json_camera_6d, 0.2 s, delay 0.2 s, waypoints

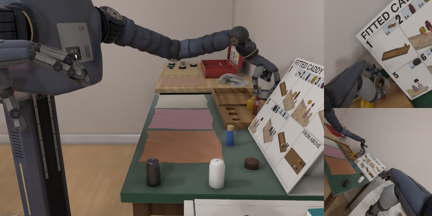R -179 -12 461, 46 75 48, 74 -62 26, 96, tips 15 -12 123, 21 106 124, 4 106 125, -13 107 122, -28 104 102. L 381 -65 1062, 2 96 30, -100 0 7, 35, tips 15 -20 124, 24 -70 125, 6 -70 125, -10 -43 55, -22 -42 50. Base. Camera 1150, -3 -96 -29
{"right": {"position": [-0.179, -0.012, 0.461], "rotation": [-0.494, -0.240, 0.836, 0.740, -0.621, 0.259], "gripper": 0.096, "thumb": [0.015, -0.012, 0.123], "index": [0.021, 0.106, 0.124], "middle": [0.004, 0.106, 0.125], "ring": [-0.013, 0.107, 0.122], "little": [-0.028, 0.104, 0.102]}, "left": {"position": [0.381, -0.065, 1.062], "rotation": [-0.062, 0.296, -0.953, -0.998, 0.004, 0.067], "gripper": 0.035, "thumb": [0.015, -0.020, 0.124], "index": [0.024, -0.070, 0.125], "middle": [0.006, -0.070, 0.125], "ring": [-0.010, -0.043, 0.055], "little": [-0.022, -0.042, 0.050]}, "base": [0.000, 0.000, 0.000]}

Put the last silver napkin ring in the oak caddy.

{"right": {"position": [-0.179, -0.012, 0.461], "rotation": [-0.489, -0.241, 0.839, 0.743, -0.619, 0.256], "gripper": 0.096, "thumb": [0.015, -0.012, 0.123], "index": [0.021, 0.106, 0.124], "middle": [0.004, 0.106, 0.125], "ring": [-0.013, 0.107, 0.122], "little": [-0.028, 0.104, 0.102]}, "left": {"position": [0.380, -0.056, 1.065], "rotation": [-0.063, 0.296, -0.953, -0.998, 0.004, 0.067], "gripper": 0.020, "thumb": [0.016, -0.035, 0.121], "index": [0.023, -0.062, 0.123], "middle": [0.006, -0.064, 0.123], "ring": [-0.010, -0.042, 0.056], "little": [-0.021, -0.041, 0.051]}, "base": [0.000, 0.000, 0.000]}
